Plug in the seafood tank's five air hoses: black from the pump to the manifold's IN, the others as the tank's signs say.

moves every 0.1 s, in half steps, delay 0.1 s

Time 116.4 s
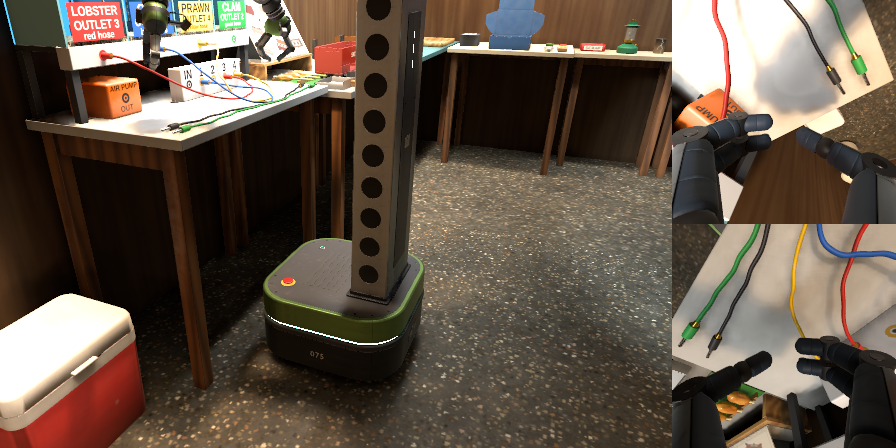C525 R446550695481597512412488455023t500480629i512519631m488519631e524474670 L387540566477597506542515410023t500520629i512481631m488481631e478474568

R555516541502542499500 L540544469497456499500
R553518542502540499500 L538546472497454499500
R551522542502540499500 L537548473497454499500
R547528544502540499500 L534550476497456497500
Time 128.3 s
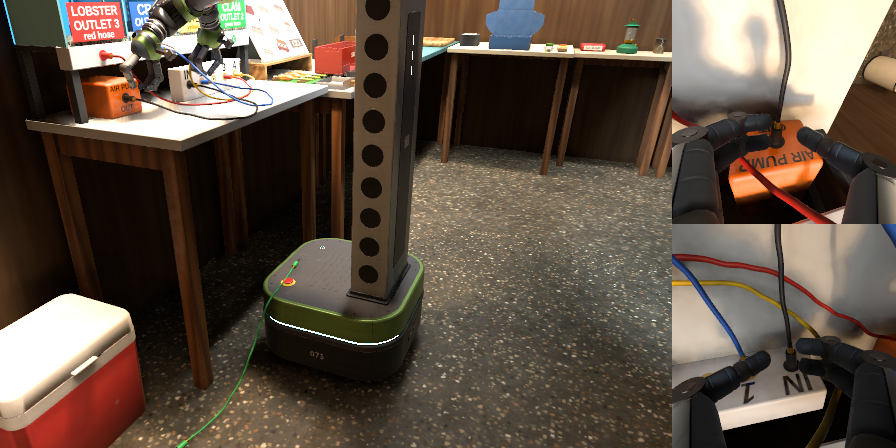C525 R400554646476597496461487409026t500478630i512520631m488522630e481469660 L369556586471594483470474408024t500521630i512480631m488480631e460474575

R607468514501546497500 L556474474510458505500
R605476527501546497500m500498500 L555476472510456505500
R601486544502546499500 L557480469510458505500
R597494556500544500500 L556482467510458505500
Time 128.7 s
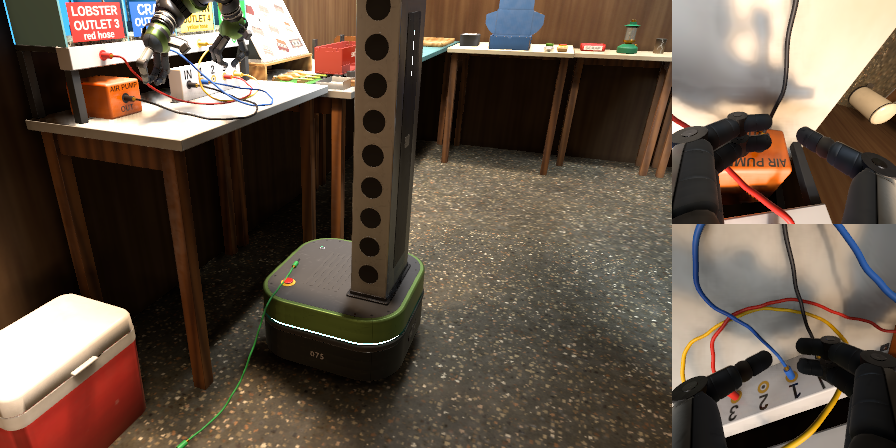C525 R418549649477597503437487423023t500480630i512520631m488520630e496473665 L379551581473595482496480402023t500521630i512480631m488481630e466474571

R592502569498544501500 L556486463510458505500
R586508576499544503500 L554488462510456505500
R581510580499544503500 L552494458510456505500
R579512581499544503500 L551498456510458505500
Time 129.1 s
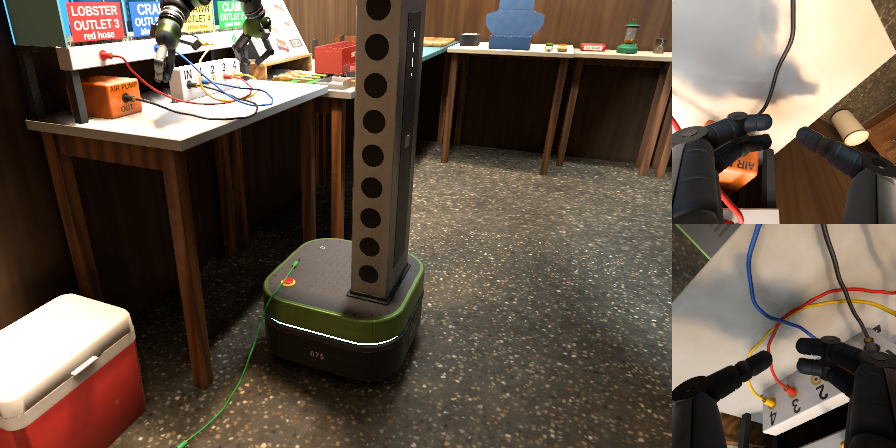C525 R434549661477597508419486443023t500480630i512520631m488519631e511475671 L388549575475595481522487403023t500521630i512480631m488481630e473475568

R576512580500544500500 L551502454510458505500
R578512577501546497500 L548506453510458503500
R575512576503546497500 L546510452510458505500
R575512576503544497500 L543514451510458505500
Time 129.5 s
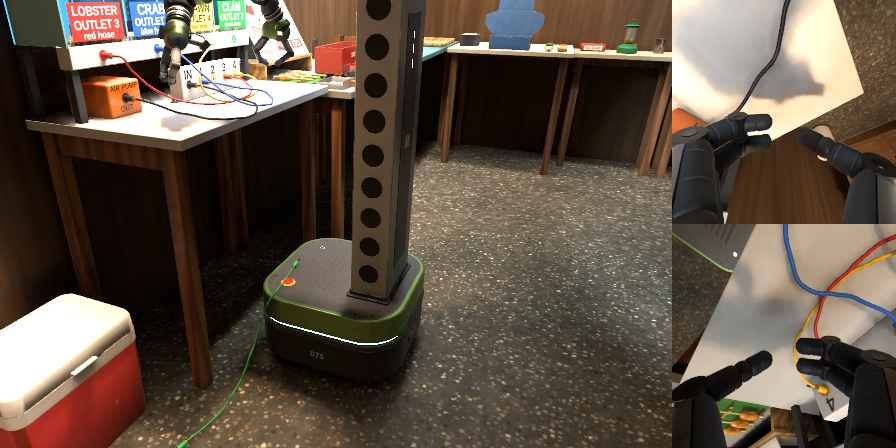C525 R447551675481597514406486468023t500480630i512520631m488519631e524474673 L397550566478596482546494412023t500521630i512480631m488481630e479474566

R573512577502544495500 L543518451510458505500
R573512577502544495500 L541522452510458505500
R571518577503544497500 L537528453510458505500
R569524578501544497500 L534534456510458505500
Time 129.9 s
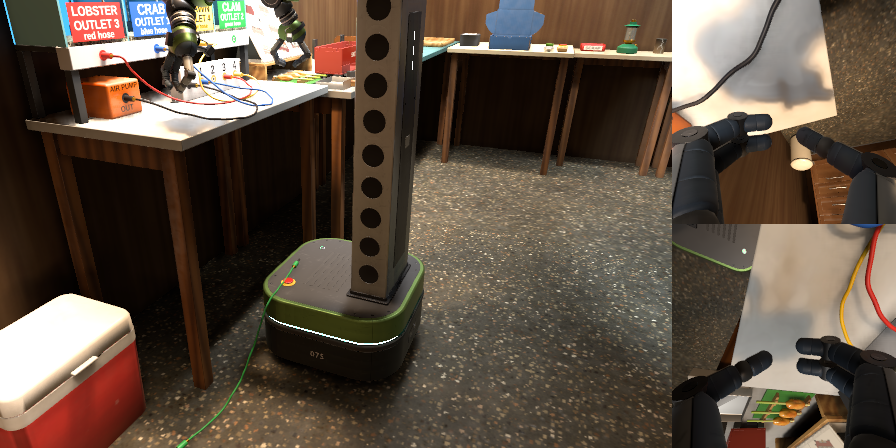C525 R460553689488597519401489494023t500480630i512520631m488519631e531473670 L404553558479596483568501426023t500521630i512480631m488481630e484474566

R564536580502544499500 L530542460510458505500
R555544579502544499500 L524550467510458505500
R544552573502542499500 L515552477508460503500
R531552563502536499500 L508550488508466503500
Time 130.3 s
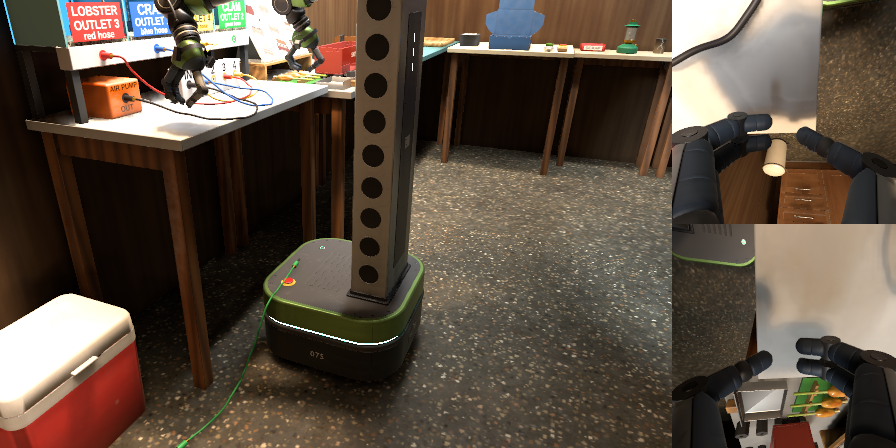C525 R472560703494597522403489521023t500480630i512520631m488519631e532472664 L409561551481597484584508446023t500521630i512480631m488481630e485474568

R519546548502528499500 L502540495505474502500
R513536533502520499500 L499528498505480502500
R507520519502512499500 L500516500
L502506499
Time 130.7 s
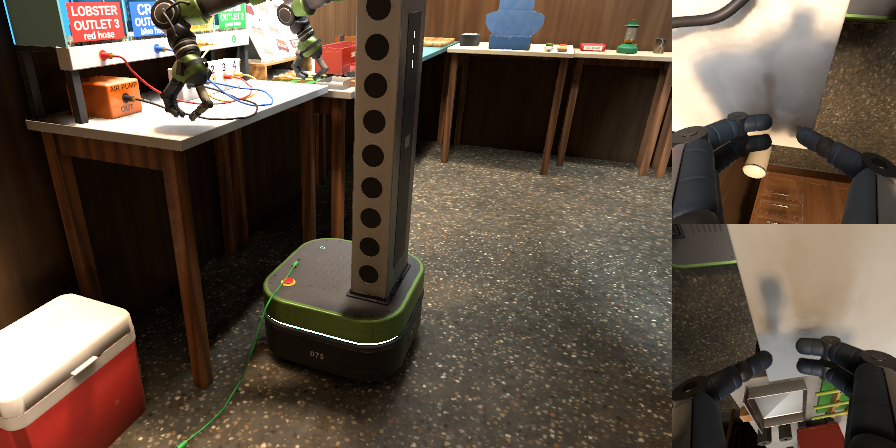C525 R475568711498597523408489537023t500480630i512520631m488519631e526473663 L409568550482597484591510461023t500521630i512480631m488481630e481474569

hold
hold
hold
R500480500503500501500 L499474496501500504500
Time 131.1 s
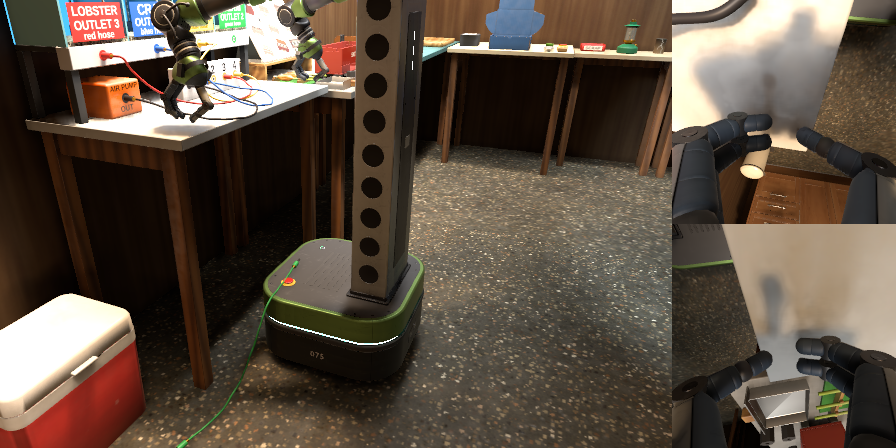C525 R475568711498597523408489538023t500480630i512520631m488519631e525473663 L409568550482597485592511462023t500521630i512480631m488481630e480474569

R499460498504500505500 L492448490500498506500
R493436494506500509500 L477422475502498510500
R487422490506498510500 L463412456503498512500
R479416485509498512500 L448414439501498514500
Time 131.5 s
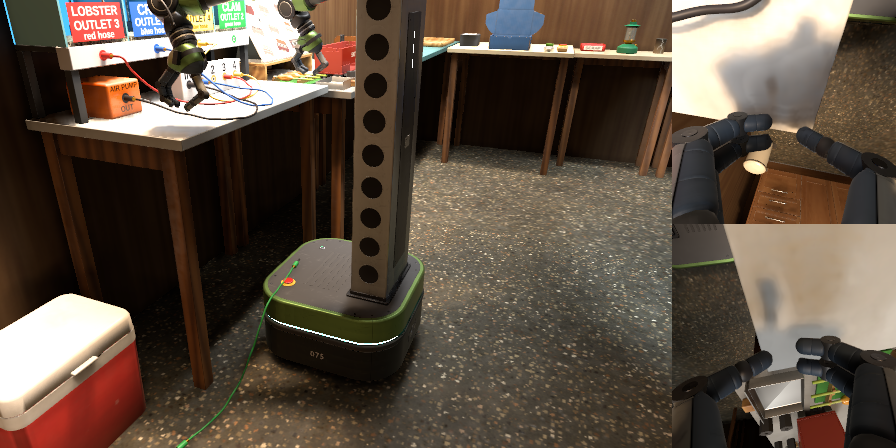C525 R474561711495597525408486537023t500480630i512520631m488519631e528473661 L406559548479597485592515463023t500521630i512480631m488481630e483474570

R471420481509500512500 L437426428501498514500
R464434480508500510500 L439444432501498513500
R465450482506500509500 L447462441502498510500
R478470487 L466478464
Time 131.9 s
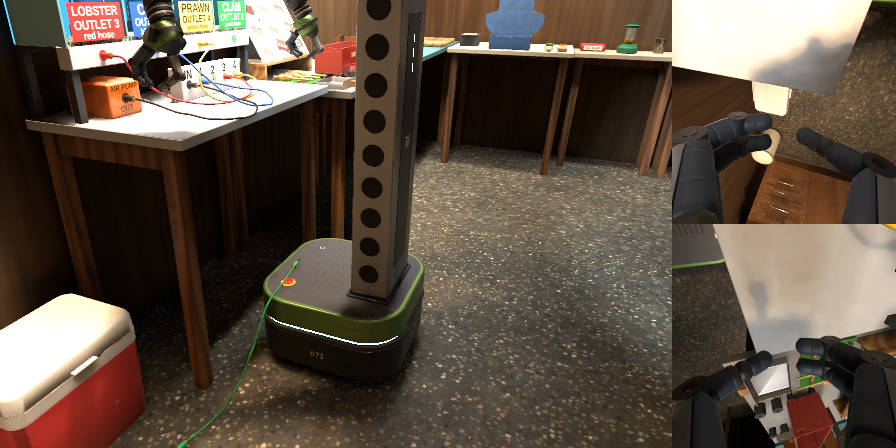C525 R469548708489595531409478536023t500480630i512520631m488519631e534471660 L396547536471595487590523464023t500521630i512480631m488481630e479474571

hold
L499496496
L503498501498500501500
hold
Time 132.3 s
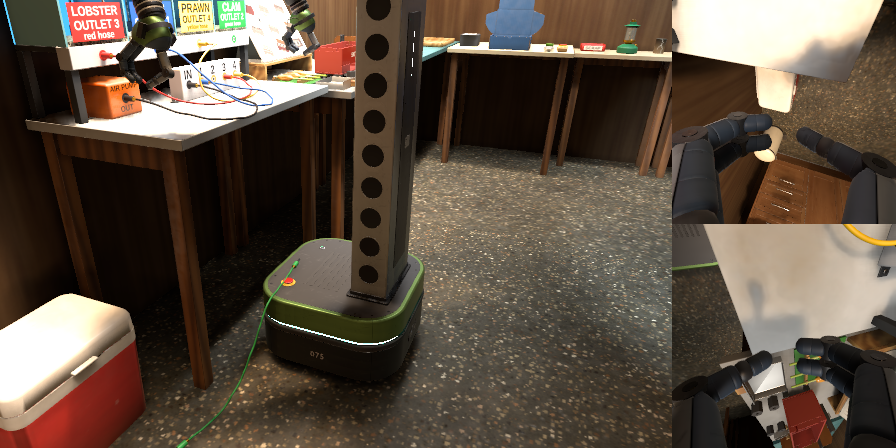C525 R467545707488594531410476536023t500480630i512520631m488519631e535471661 L392545533469594487590524465023t500521630i512480631m488481630e475475570

hold
R500500500
hold
R501500502
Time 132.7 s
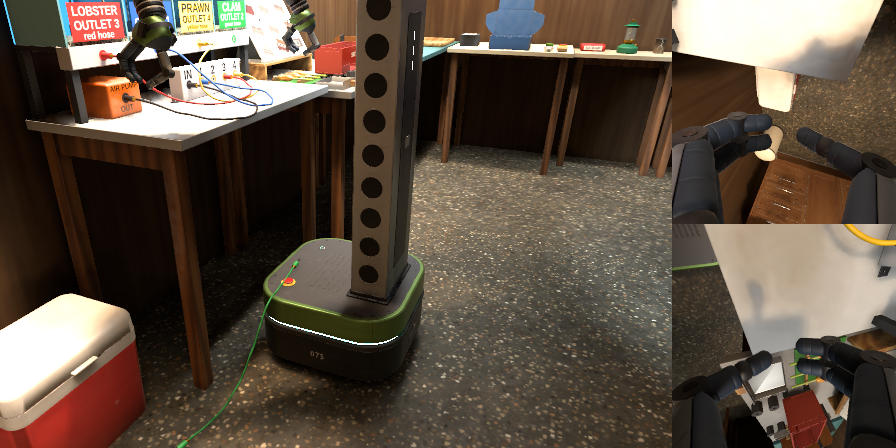C525 R467545707488594531410476536023t500480630i512520631m488519631e535471661 L392545533469594486590524464023t500521630i512480631m488481630e476474570

R501500502
hold
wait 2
B496500500
B486500500
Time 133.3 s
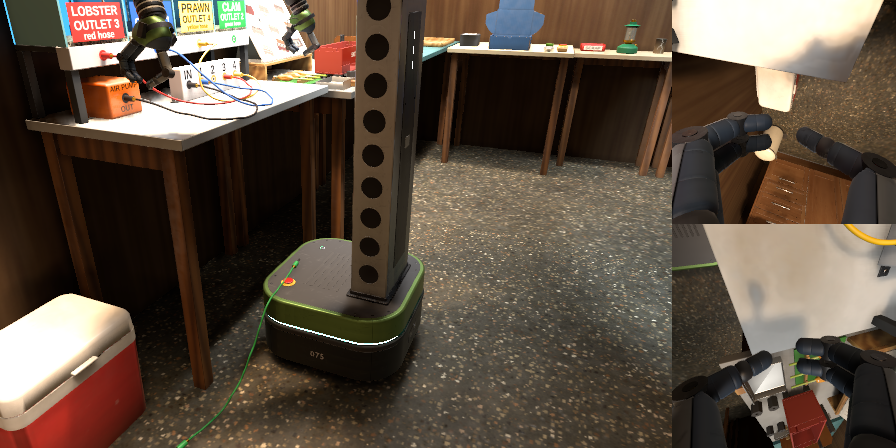C525 R467545707488594531410476536023t500480630i512520631m488519631e535471661 L392545533469594486590524464023t500521630i512480631m488481630e476474570

B472500500
L509496496 B459500500
B448500500
B441500500
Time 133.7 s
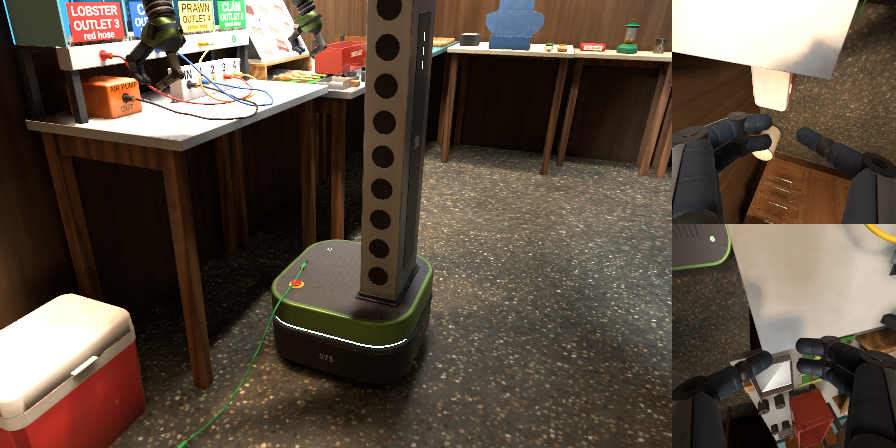C525 R475545704488594531409477536023t500480630i512520631m488519631e545471657 L401545529470594486590524464023t500521630i512480631m488481630e486474566

B439500500
B442500500
B448500500
B458500500
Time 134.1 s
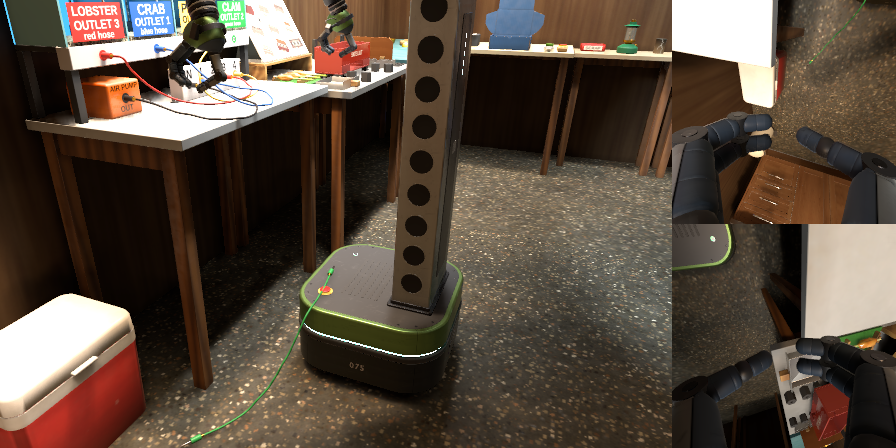C525 R501545693487594531410476536023t500480630i512520631m488519631e568471647 L427545519469594486590525464023t500521630i512480631m488481630e509474557

B470500500
B485500500
hold
hold
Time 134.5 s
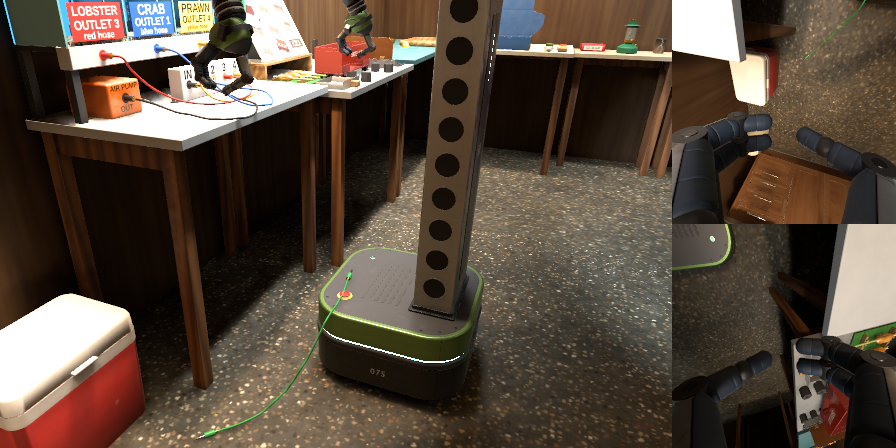C525 R514545688487594531410476536023t500480630i512520631m488519631e581471642 L440545514469594486590525464023t500521630i512480630m488481630e522475551

hold
hold
hold
hold
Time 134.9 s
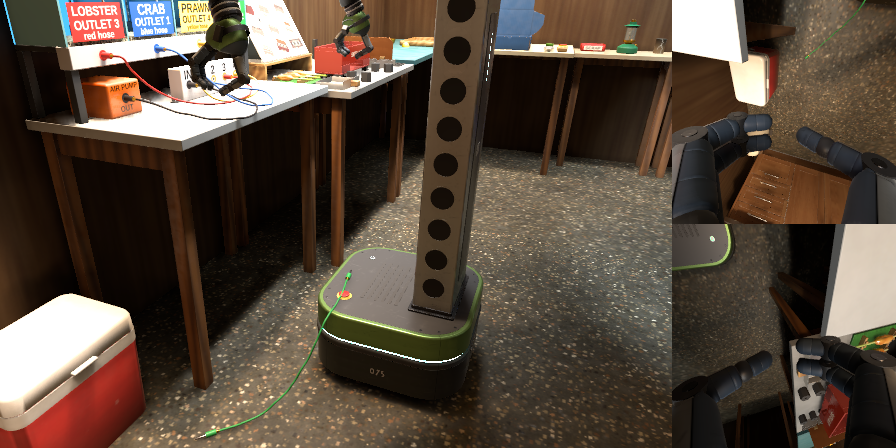C525 R512545689488594531410477536023t500480630i512520631m488519631e580471643 L437545515469594486590524464023t500521630i512480631m488481630e521474552

hold
hold
hold
hold
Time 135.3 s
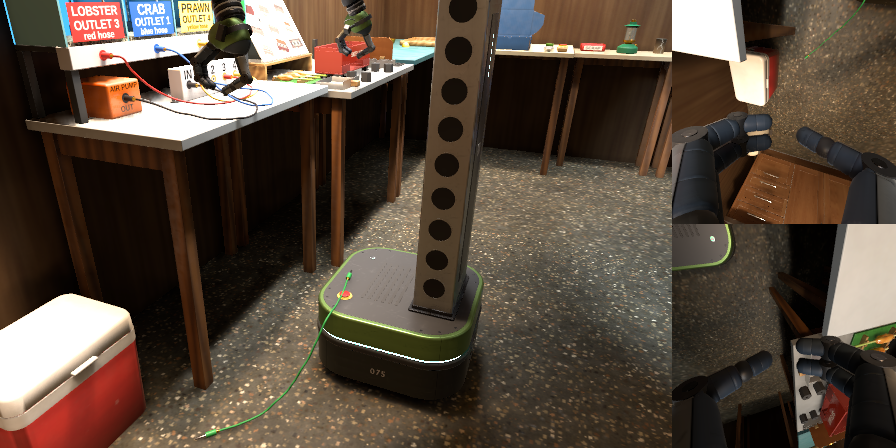C525 R513545689487594531410476536023t500480630i512520631m488519631e581471642 L439545514469594486590525464023t500521630i512480631m488481630e522474552

hold
hold
hold
R502502499 L502502499
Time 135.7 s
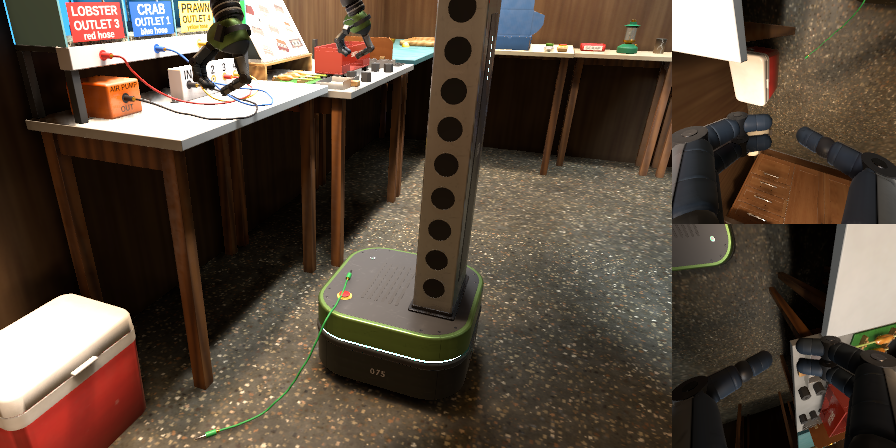C525 R513545689488594531410476536023t500480630i512520631m488519631e581471643 L438545514469594486590524464023t500521630i512480631m488481630e522474552

R502510499e500510500 L502508499e500510500
R500518500e500520500 L502518499e500520500
R502526499e500528500 L502526499e500530500
R502532499e500534500 L503532501e500536500
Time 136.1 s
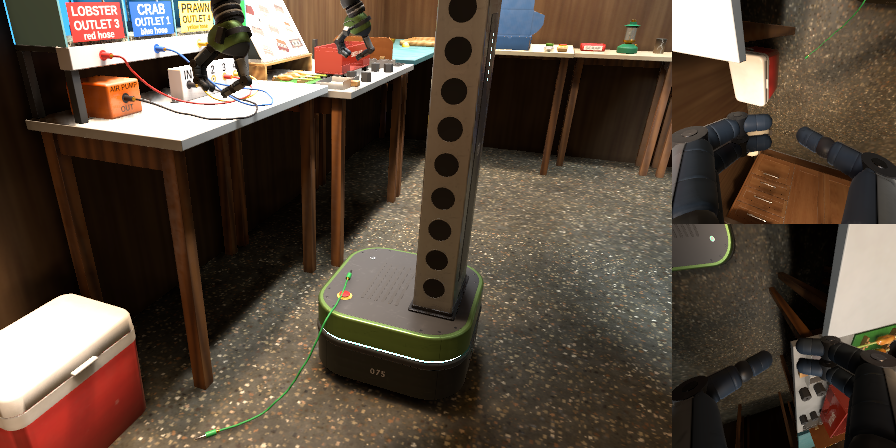C525 R513547689488594531410476536023t500480630i512520631m488519631e580473643 L438547514469594486590524464023t500521630i512480631m488481630e522476552

R503540501e500542500 L503540501e500542500
R503548501e500548500 L503548501e500548500
R503554501e500552500 L500554500e500550500
R502562499e498552501 L500560500e497552499
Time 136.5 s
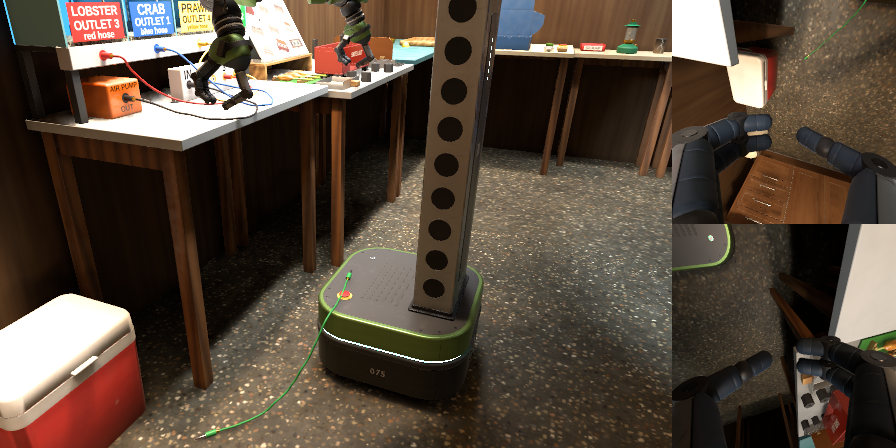C525 R513554689488594531410476536023t500480630i512520631m488519631e581480643 L439554514469594486590524464023t500521630i512480631m488481630e522483552

R500560500e498552501 L500558500e497552499
R500556500e498552501 L502556499e500552500
R500550500e500552500 L502550499e500552500
R502552499e500552500 L502552499e500552500
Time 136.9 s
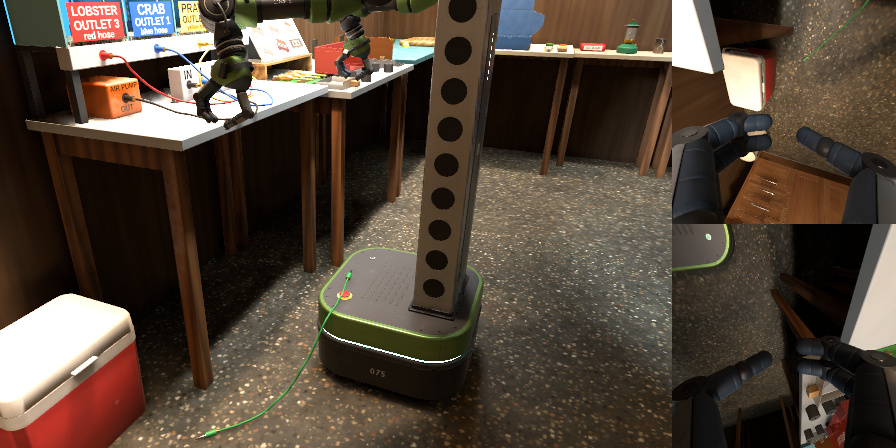C525 R513564689488594531410476536023t500480630i512520631m488519631e580489643 L438564514469594486590524464023t500521630i512480631m488481630e521492552

R502552499e500552500 L503552501e500552500
R502550499e500552500 L503550501e500552500
R502548499e500552500 L502548499e500552500
R502550499e500552500 L502550499e500552500
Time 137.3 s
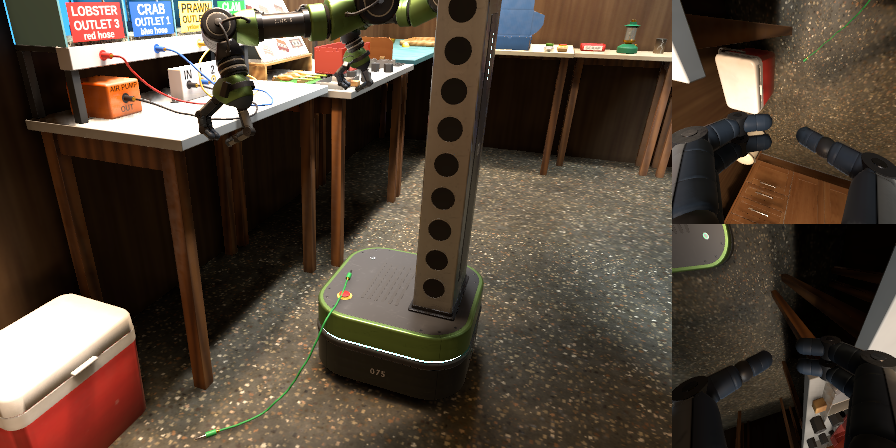C525 R513574689488594531410476536023t500480630i512520631m488519631e580498643 L438573514469594486590524464023t500521630i512480631m488481630e521501552

R503550501e500552500 L502550499e500552500
R501552502e500552500 L500552500e500552500
R500550500e500552500 L500550500e500552500
R500552500e500552500 L502552499e500552500
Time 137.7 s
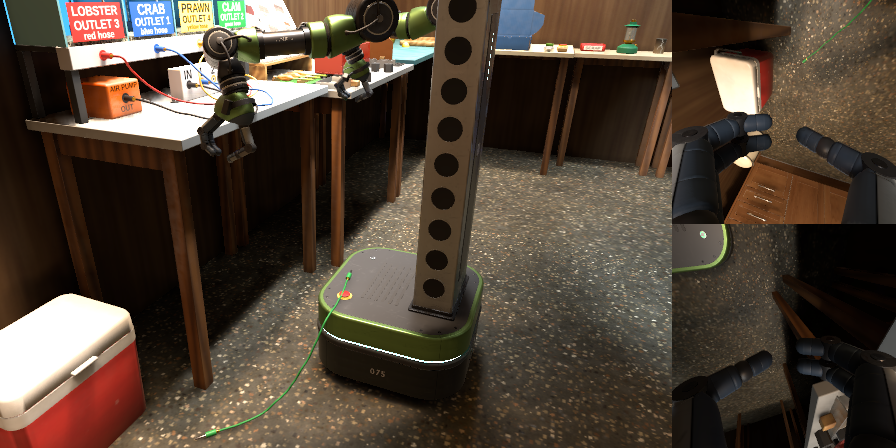C525 R513583689488594531410476536023t500480630i512520631m488519631e580507643 L438583514469594486590524464023t500521630i512480631m488481630e521510552

R502552499e500552500 L503550501e500552500
R502550499e500552500 L503550501e500552500
R502552499e500552500 L503552501e500552500
R502550499e500552500 L502550499e500552500
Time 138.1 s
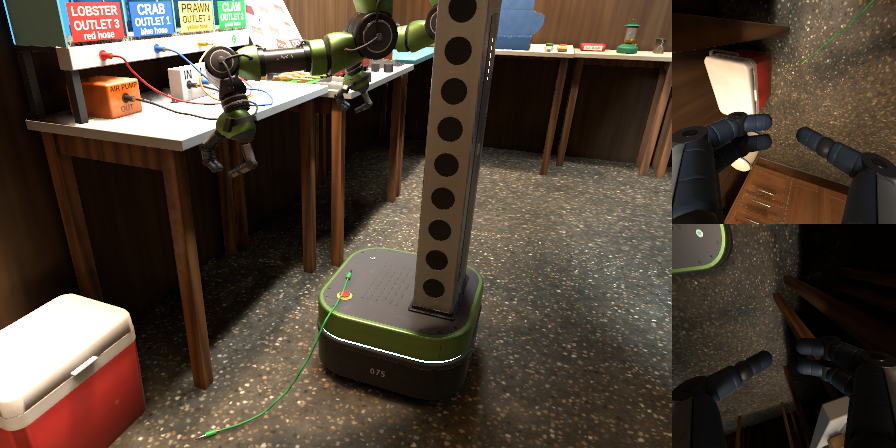C525 R513592689488594531410476536023t500480630i512520631m488519631e580516643 L438592514469594486590524464023t500521630i512480630m488481630e521520552

R502550499e500552500 L502550499e500552500
R501552502e500552500 L500550500e500552500
R501552502e500552500 L500550500e500552500
R500554500e500552500 L500552500e500552500
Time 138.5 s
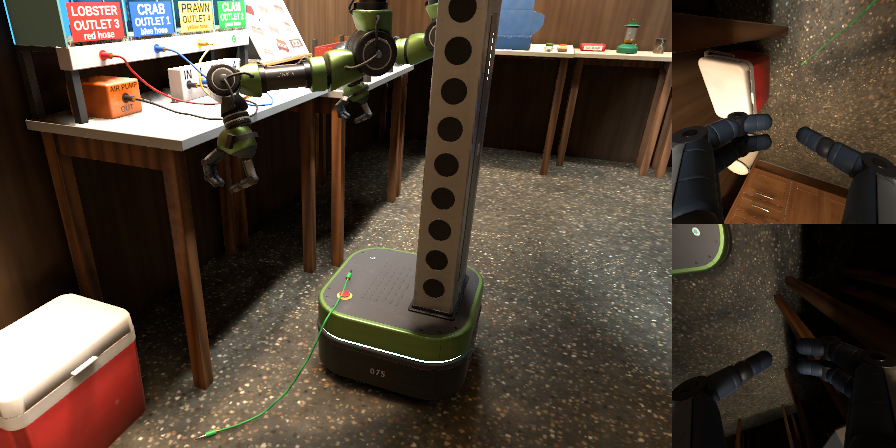C525 R513601689488594531410476536023t500480630i512520631m488519631e580526643 L439601514469594486590524464023t500521630i512480631m488481630e521529552

R502550499e500552500 L502550499e500552500
R502552499e500552500 L502552499e500552500
R502548499e500552500 L502548499e500552500
R502550499e500552500 L502550499e500552500
